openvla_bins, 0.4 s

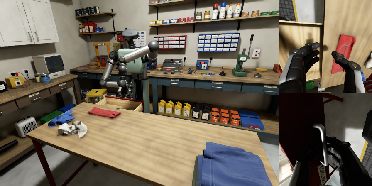R -165 116 1715, -26 90 -36, 33 43 84, 0, tips 0 -10 144, 23 2 146, 0 4 145, -23 2 146. L -154 24 1302, -3 98 19, -42 16 -89, 34, tips 0 26 145, 23 -25 147, 0 -25 147, -23 -25 147. Base. Camera 1463, -5 -93 -37

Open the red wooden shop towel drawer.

131 125 135 130 128 128 0 128 128 128 128 128 128 128 128 128 128 128 128 128 128 128 128 128 128 68 128 128 128 128 128 128 128 128 128 128 128 128 128 128 128
